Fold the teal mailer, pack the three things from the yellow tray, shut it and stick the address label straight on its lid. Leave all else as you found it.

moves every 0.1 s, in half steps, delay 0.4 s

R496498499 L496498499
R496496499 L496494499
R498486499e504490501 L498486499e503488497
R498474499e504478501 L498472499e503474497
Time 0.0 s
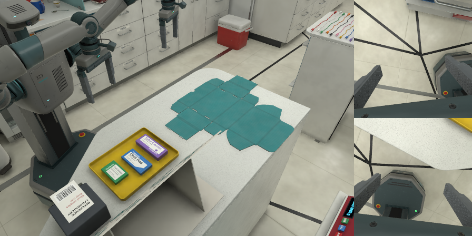C542 R423643453500600500459500409128e362590396 L487647571500600500459500409128e428600628

R498458499e504462501 L498456499e503458497
R496444499e502452501 L496442499e504448495
R496432499e501444502 L496430499e502442492
R496432499e501444502 L496432499e504442493
R498436499e503444503 L496436499e504442495
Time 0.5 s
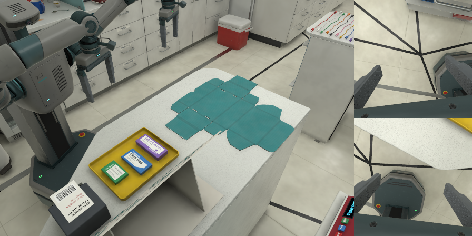C542 R423642453500600500459500409128e362588396 L487646571500600500459500409128e428599628

R498440499e504446501 L498440499e504444495
R498444499e504446499 L498444499e503444497
R496440499e502444499 L498440499e504442495
R496440499e502444499 L496438499e504442495
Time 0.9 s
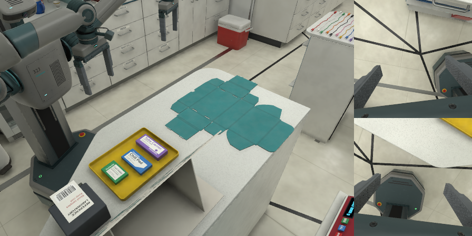C542 R423632453500600500459500409128e361580396 L487636571500600500459500409128e428590628

R497442497e502444499 L496440499e504442495
R497444497e504446499 L497440497e503442497
R498440499e504444501 L497440497e504442495
R498442499e504444501 L498440499e504442495
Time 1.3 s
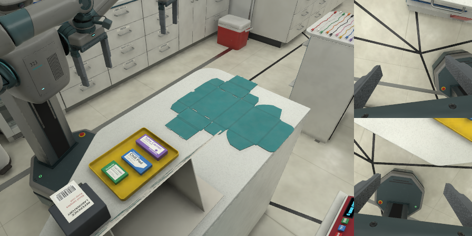C542 R423623453500600500459500409128e362571396 L487627571500600500459500409128e428581628

R498440499e504444501 L496440499e503444497
R496442499e504444501 L496440499e503442497
R496440499e504444499 L496440499e503442497
R496444499e504446499 L496442499e503442497
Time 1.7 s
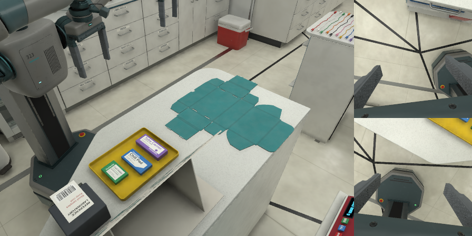C542 R423614453500600500459500409128e361562396 L487618571500600500459500409128e428572628

R496452499e505448497 L498450499e504446499
R496464499e505460497 L498462499e504458499
hold
hold
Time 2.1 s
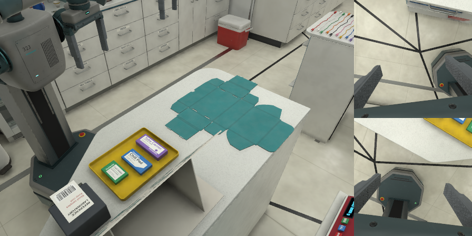C542 R423605453500600500459500409128e361553396 L487609571500600500459500409128e428563628

hold
hold
hold
R496496499
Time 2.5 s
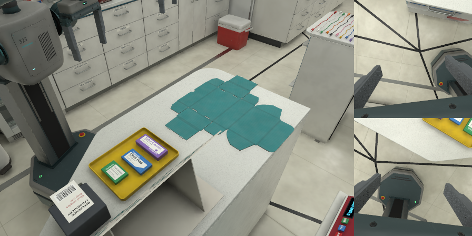C542 R423599453500600500459500409128e362545396 L487603571500600500459500409128e428556628

B502504498
B505510495
B508518491
B511526487
B514533483
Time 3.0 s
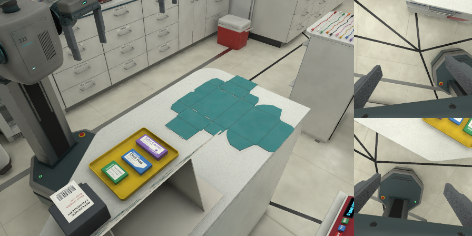C542 R423598453500600500459500409128e362545396 L487602571500600500459500409128e428556628

B518539480
B521545477
B523550475
B525554472
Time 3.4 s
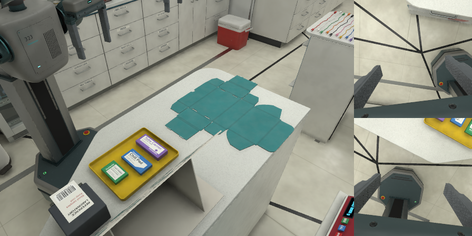C542 R428598455500600500456500410128e364545400 L495602571500600500456500410128e436556630

B527558470
B529562468
B530564468
B531565467
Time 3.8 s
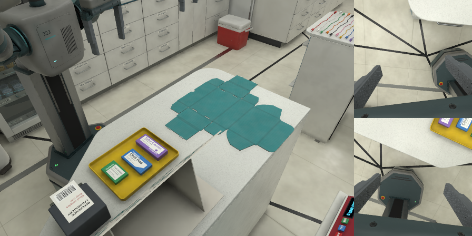C542 R440598462500600500450500413128e371545410 L515602573500600500450500413128e458555635

R498498499 B531565466
B530565466
B529564467
B529562469
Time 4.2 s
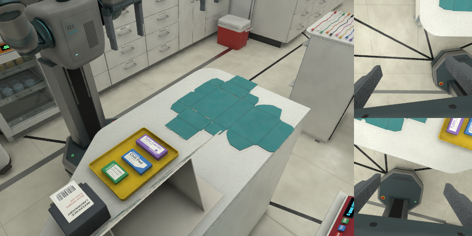C542 R456598469500600500442500418128e383545424 L541602572500600500442500418128e490555640

B528559470
B525555472
B523550474
B521545477
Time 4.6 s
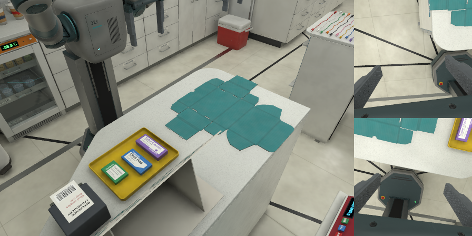C542 R473598475500600500434500425128e396545437 L568602569500600500434500424128e524555641

B518539480
B515532483
B511526487
B508519491
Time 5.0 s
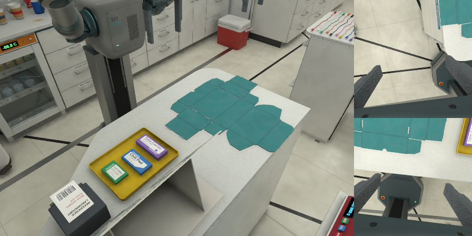C542 R488598478500600500429500430128e408545447 L591602565500600500429500430128e553555640

B505511494
hold
hold
hold
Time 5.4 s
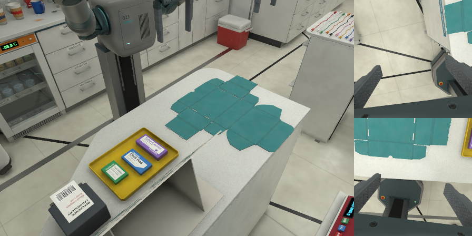C542 R497598480500600500425500433128e416545453 L603602561500600500425500433128e571555638

hold
hold
hold
hold
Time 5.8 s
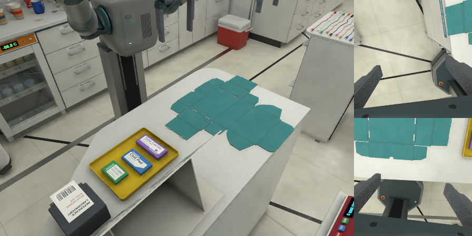C542 R497598479500600500425500434128e417545454 L604602560500600500425500434128e575555637

hold
R511526476 L486522463
R530552453501498498494 L477548427499498502494
R545576432502498499500 L470570396
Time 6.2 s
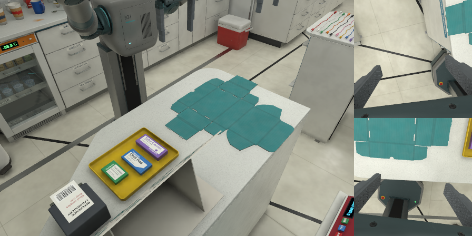C542 R498598480500600500425500434128e418545454 L605603560500600500425500434128e575556637

R549586423503496497493e530560469 L468578380498496501493e515502411
R549588423e531560471 L465580377498496501500e512504408
R547586424501496496493e530560475 L462578381496496501493e515516404
R548586426e531562478 L461578383495496503500
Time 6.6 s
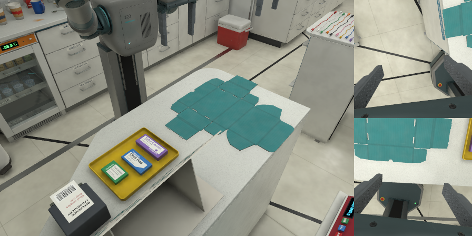C542 R500602476500600500425500434122e419547453 L603606554499600500425500434122e575556634

R549586423501496496493e537564479 L464580379495498503493
R551588423 L465580377495498503500
R552588421501498496492 L465580377496498501492
R549588423501498496500 L463580377496496501500
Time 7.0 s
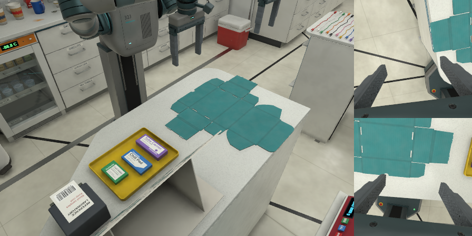C542 R508616463501600502426502432108e423557448 L598619535499600500427499432108e577556620

R549586423501496496493 L462580379496496501493
R549586423501496496500 L464580379e489540378
R551586423499496496493 L464580379496498501493e483544379
R551588423499498496500 L464578379495496503500e479548379
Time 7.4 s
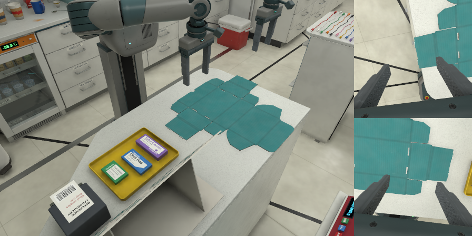C542 R517630451502600504428504431093e429566445 L592632516497600498428497431093e579560604

R548582428499498496500 L466574386
R534560447 L476554418
L485530452
L492510483
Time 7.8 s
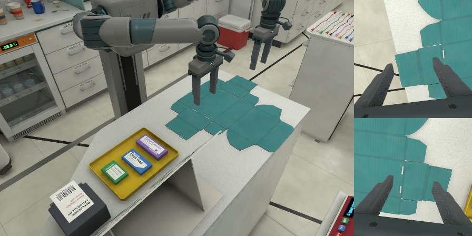C542 R525644439503600505429506430079e436577444 L587645497496600497429495430079e577566586

R500500500499500498491 L494500498498500499491
L498498501
hold
hold
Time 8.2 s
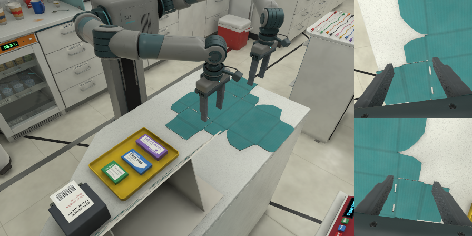C542 R530654430504600505430507429079e443585444 L583654484495600496430494429079e574572572

hold
hold
hold
hold
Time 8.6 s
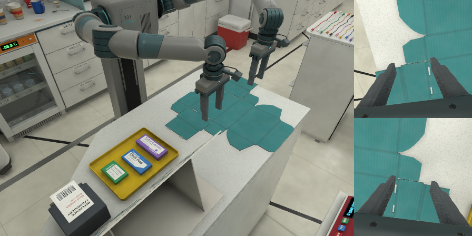C542 R530654430505600505430507429070e443586444 L583654484495600495430493429070e574572571

R498496501
R497496503 L497496503
hold
R497496503
hold
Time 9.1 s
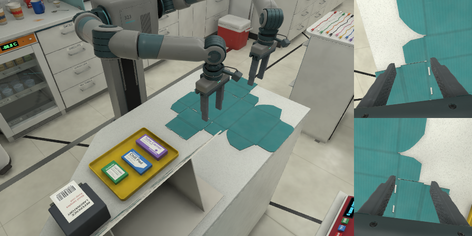C542 R530654430505600505430507429070e442586444 L583654484495600495430493429070e574572571

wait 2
R501528504 L496528499
R505558506 L495558496
R509586507 L495586494e506548479
R510594507 L494592492e503548474
R508586509 L493586494
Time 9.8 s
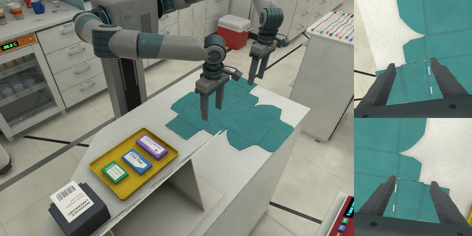C542 R530654430505600505430507429070e442585444 L583654484495600495430493429070e574572571

R505570510 L491570495
R504550509 L491552495
R504536509e515518506 L491534495
R507520510e516510509 L490520493
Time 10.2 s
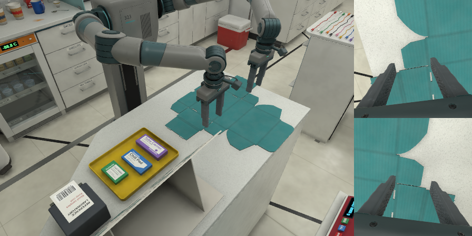C542 R531665431505600505430507429070e444591444 L583665483495600496430493429070e575578569

R509510513 L488508490
R509502513 L486502490
R509500513 L486500490
R507496510 L490496493
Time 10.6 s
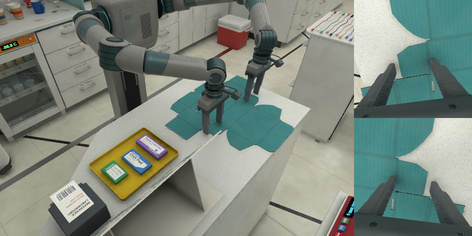C542 R533674432505600505430507429070e445596444 L582675482495600496430493429070e575583567

R506492508 L493490496498500499500
R506486508497500495500 L493486496495500496500
R505480510493500490500 L493480496490498493500
R504474509487500480500 L491476493481498486500
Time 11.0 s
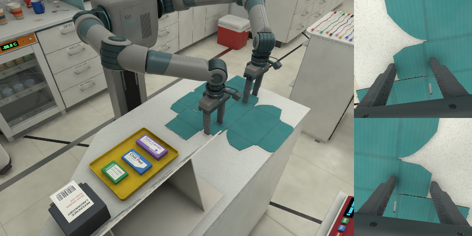C542 R534675434505600504430506429070e447596445 L580675481496600496430494429070e575583565

R505472512485502473500 L490472493473498484500
R507470512485502465500 L488468492468498482500e521480558
R508468515488502461497 L486466490462498487497
R511464518498502464500 L483464487466498496500
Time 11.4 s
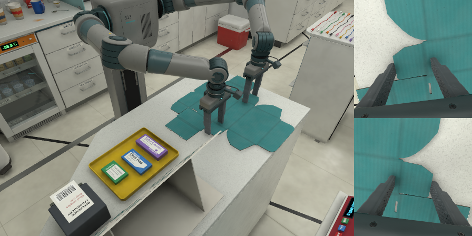C542 R534675434505600502430505429071e446595444 L580675481498600495430495429071e575582566

R515464521511502470496 L480462484469498508495
R518462524520500474500 L478462481472498517500
R521466527524500476493 L473466478474500524493
R525470530526500476500 L470472475474500524500
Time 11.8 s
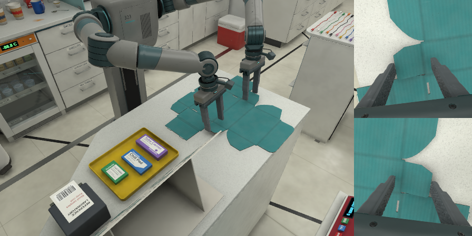C542 R534671434520598492430509429070e436591440 L580671480508598481430492429070e577577574

R529478536526498476491 L465478469476502524492
R533484539528498481500 L462484464480502527500
R538496542529496486493 L459496461483504530493
R539510545532494490500 L457510461489506532500
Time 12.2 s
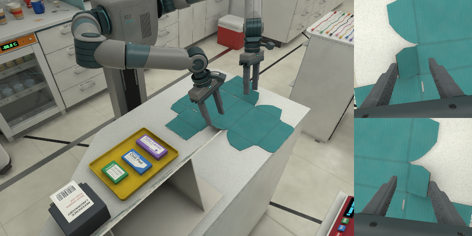C542 R536664435533594496431521430064e429590437 L579664479505594467432479430063e581576583

R539524547535492495491 L457524461494508534491
R537542544535488502500 L459542463501510534500e501568452
R533554539531486507491 L462554466508512531491
R532550534526486510500 L466552467509514527500
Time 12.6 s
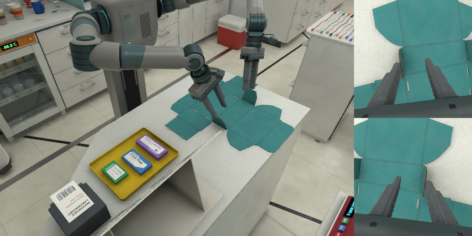C542 R540658440543590507435536433049e427593436 L574658474494590458434464434049e583580586

R522550531519488512490 L469550477510514522490
R512544524512492510500 L477544487
R506532514 L488532492
R500518506504498501500 L494518498
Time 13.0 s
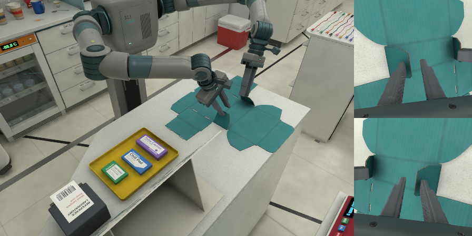C542 R546663446542587525438548437029e433601437 L568663468476588458438453437030e583589581

hold
L498502501500500500500
hold
hold
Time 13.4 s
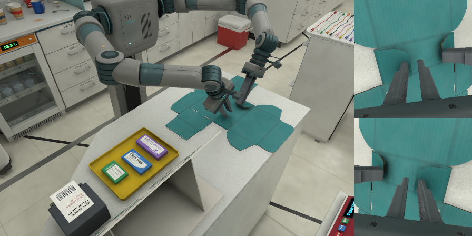C542 R550670449535587535439550438019e441608441 L565670465466587464439450438020e581597573

hold
R482458484 L513458518
R461420468498500501500e476452489 L528420539502500499500e506458531
R427398464487500511500 L533398574512500489500e506424545
R395406476475500522513 L520406606523500478513e500402552
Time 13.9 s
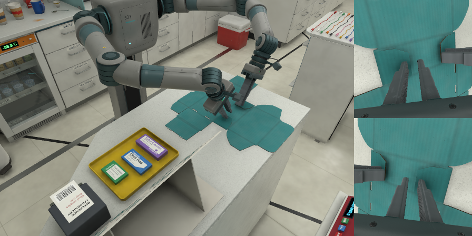C542 R550671450535586536439550438019e442609441 L564671465465587464439450438020e581598573

R370430496466500532500 L498430629532500468500e492394548
R360456510462500537516 L483456639537500465516e487400544
R360488537467500534500 L456488637537500467500e486418540
R366516559473500530511 L435516631531500471510e488436534
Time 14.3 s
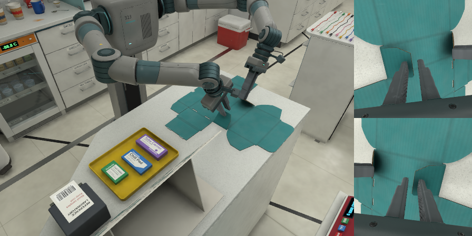C542 R545663446534587534439549438020e438602439 L568663469466588466439452437020e582592578

R370538575478500525500 L420536627526500476500e490454526
R374550582481500522508 L411550620522500481509e493466519
R385568581485500515500 L413568612516500488500e499488516
R399584575 L422582598
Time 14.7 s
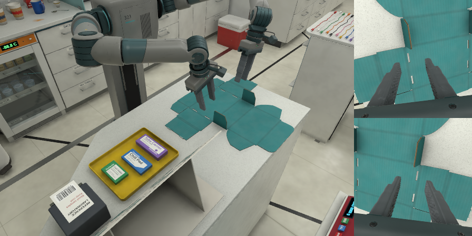C542 R525654447519597517432525431049e427587437 L567654489482597481432474431049e582576587

R432584555 L443582567
R463572535 L463570535
R488552519 L480550511
R501536513501498502503 L485536500
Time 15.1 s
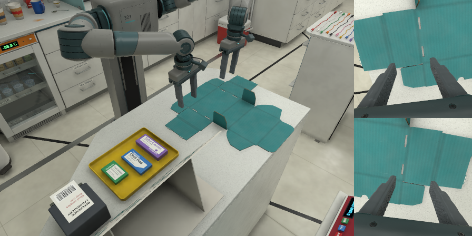C542 R506661459507600506430509429068e419582436 L554661508494600493430491429068e580569592

R505520512 L487518494
R508508515 L486508492
R508502515500500500500 L488502490
R509500513 L488500490
